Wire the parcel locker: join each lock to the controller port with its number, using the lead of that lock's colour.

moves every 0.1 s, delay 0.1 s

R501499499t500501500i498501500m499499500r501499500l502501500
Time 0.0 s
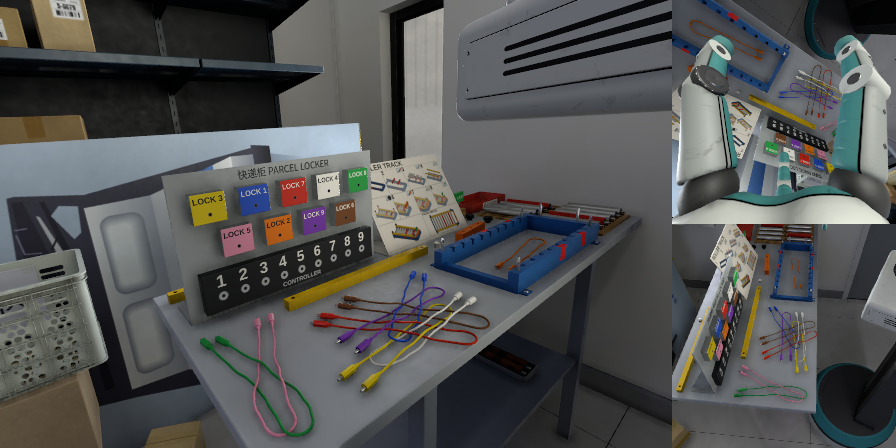C515 R592476430500600500403500475158t500410647i585472647m553573647r447573647l415472647e584369339

Rt500505500i494502501m496495501r504495501l506502501
Rt500527507i480506506m488483506r512483506l520506506
Rt500529507i480506505m488483505r512483505l520506505
Rt500525504i480507504m488483504r512483504l520507504
Rt500513500i480507502m488483502r512483502l520507502
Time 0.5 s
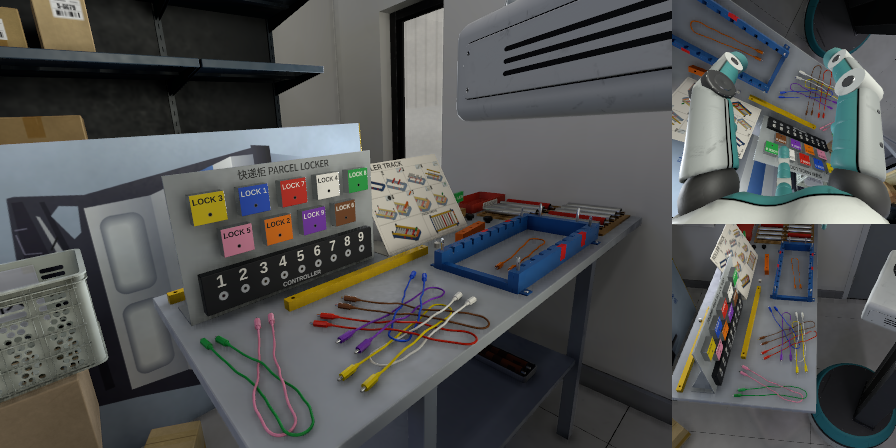C515 R592476430500600500403500475129t500432652i570477651m544560651r456560651l430477651e584369339

Rt500508499i480507501m488483501r512483501l520507501
Rt500508498i480506499m488483499r512483499l520506499
Rt500510497i480506498m488483498r512483498l520506498
Rt500512496i485505497m488484497r510487497l515505497
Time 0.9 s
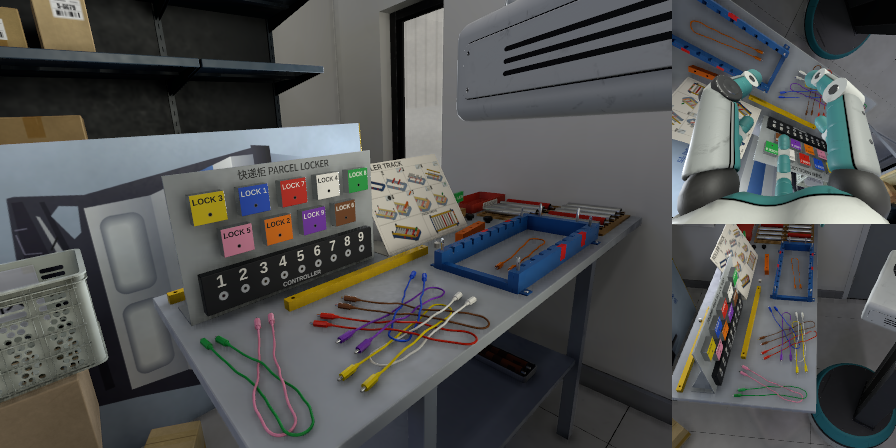C515 R592476430500600500403500475081t500449652i544486652m528538652r472538652l456486652e584369339

Rt500510495i489504496m488484495r508490496l511504496
Ri492503497m488484494r505493497l508503497
Ri494502497m489485493r504495497l506502497
Rt500501500m489485491r502497498
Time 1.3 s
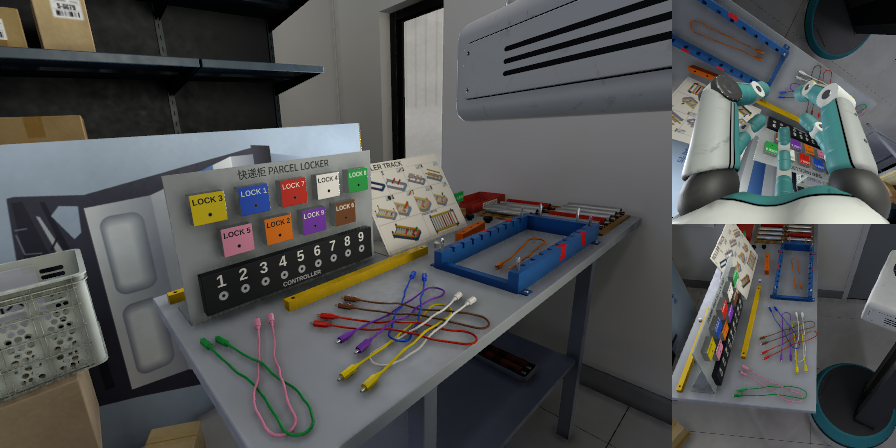C515 R592476430500600500403500475049t500460647i531490649m515521648r481526649l469490649e584369339

Rm490486490
Rm490487489
R501499498m491488488
Rm491488488
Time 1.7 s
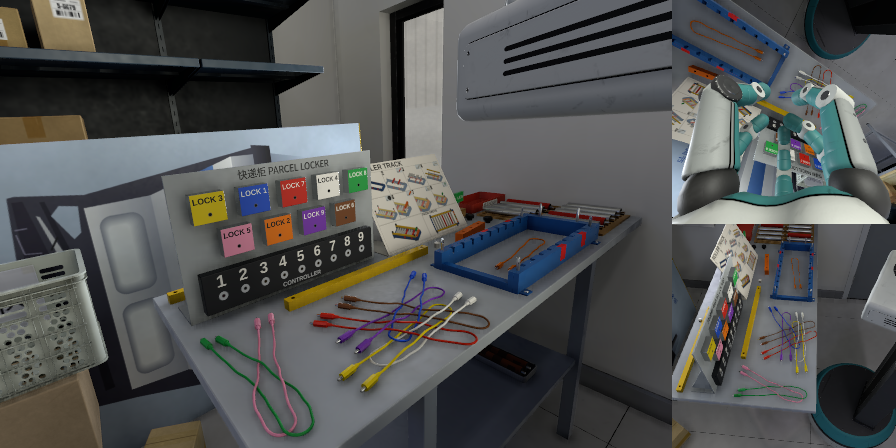C515 R592476430500600500403500475031t500461647i527491647m501502635r483523647l473491647e584369338

Rm492489487
Rm493490486
Rm493491485
Rm494492485 B500498500
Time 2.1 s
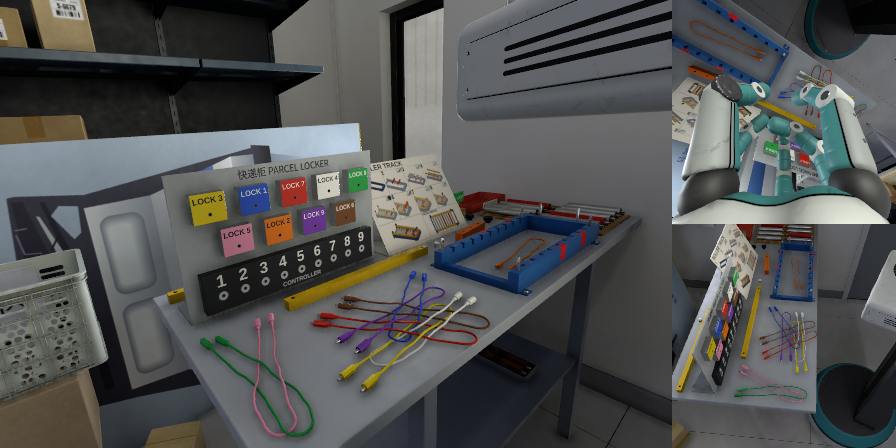C515 R592476430500600500403500475037t500461647i527491647m493490622r483523647l473491647e584369338

Rm496494487 B500489500
Rm498497490 B501474500
Rm499499492 B501461500
Rm500500494 B501454500
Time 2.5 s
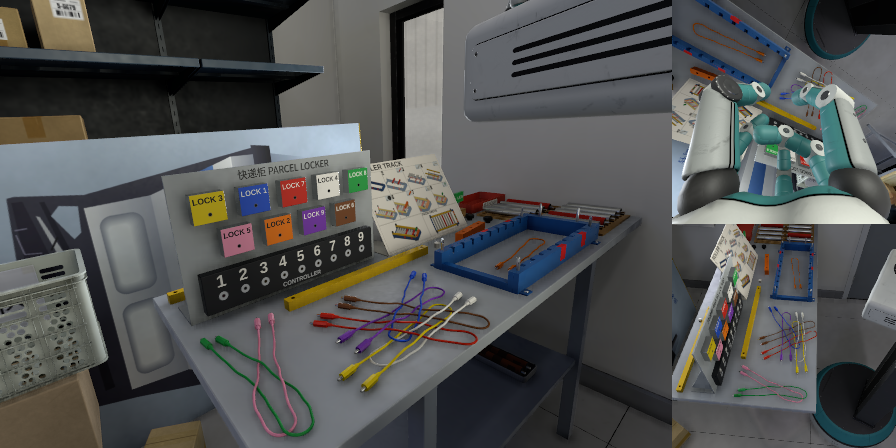C515 R596476431501600500403501474044t500461647i527491647m487482605r483523647l473491647e589369340

Rm500500494 B501455499
Rm501500494 B501465499
Rm501501494 B501482500
hold
